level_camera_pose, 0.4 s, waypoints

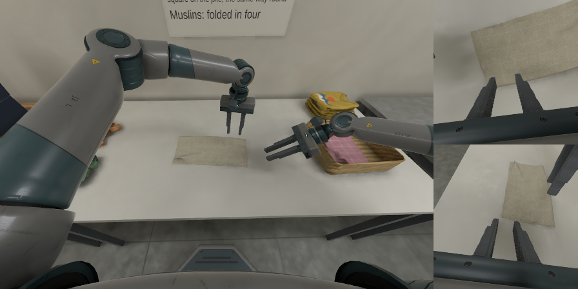R 215 490 374, -77 64 3, 4 1 100, 32. L 80 472 493, 1 100 0, -98 1 18, 41. Base. Head 0 49. Camera 574, 0 75 66, 100 0 0
R554622343423564503504501600032 L520618373501600500402501518041 B500500500 E500500

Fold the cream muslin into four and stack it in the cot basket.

R555624344415553503504500600032 L531623378500600500401500511041 E500499
